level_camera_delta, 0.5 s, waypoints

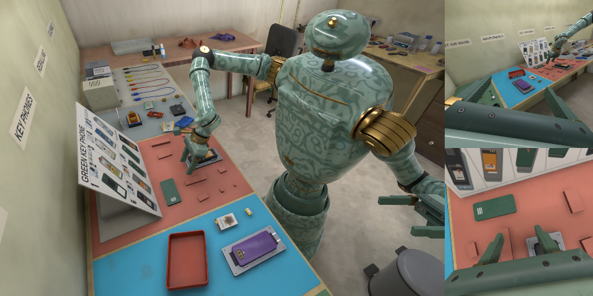R -139 623 600, -43 88 -19, -42 0 91, 64. L 414 466 289, -100 7 6, 8 40 91, 110. Base. Camera 675, 0 66 75, 100 0 0

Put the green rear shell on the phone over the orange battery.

R482501468500426500500 L500500500500500500500 B500500500
